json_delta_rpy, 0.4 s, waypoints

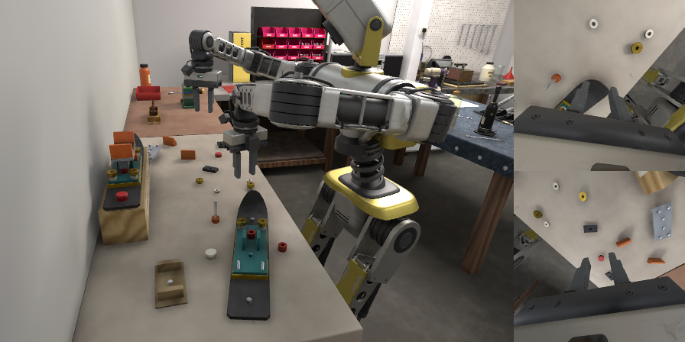R 337 -389 212, 0 0 -100, 81 -59 0, 34. L 312 -98 105, 0 0 -100, -99 -13 0, 36. Base. Camera 660 700 514, -39 -82 -42, -91 42 3

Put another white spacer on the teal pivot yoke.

{"right": {"position": {"x": -1.1, "y": -1.1, "z": 0.1}}, "left": {"position": {"x": -0.4, "y": -0.4, "z": 0.0}}, "base": {"forward": 0.0, "left": 0.0, "turn_left": -7.2}}
